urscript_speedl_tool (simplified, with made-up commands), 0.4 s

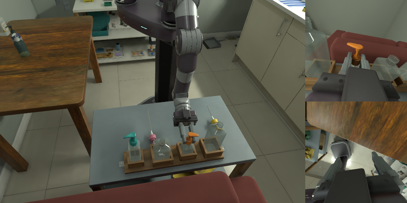R -508 419 1161, 0 100 0, -68 0 73, 94. L 148 672 435, 8 19 -98, -100 -1 -9, 27. Camera 789, 0 72 69, 100 0 0

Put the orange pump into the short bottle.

right: speedl(in_tool([0.000, 0.000, 0.000, 0.00, 0.00, 0.00]), a=5)
right: rq_move(0)
left: speedl(in_tool([-0.005, 0.000, -0.001, 0.00, 0.04, 0.00]), a=5)
left: rq_move(87)
